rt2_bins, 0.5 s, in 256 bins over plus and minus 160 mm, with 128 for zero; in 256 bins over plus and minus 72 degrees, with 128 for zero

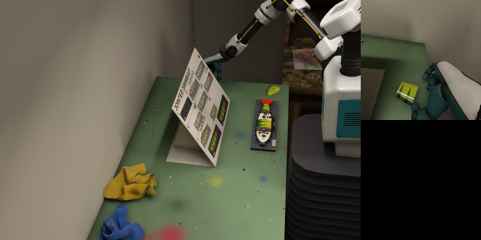R 554 -453 42, 14 33 -93, 92 -39 0, 39, tips 15 10 115, 15 84 116, 6 43 74, -10 40 66, -21 39 60. Base. Camera 265 1283 1226, 19 -76 -63, -98 -20 -5

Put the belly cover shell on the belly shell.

0 131 141 109 127 128 129 152 128 128 127 128 128 127 128 128 128 128 128 128 128 128 128 128 128 128
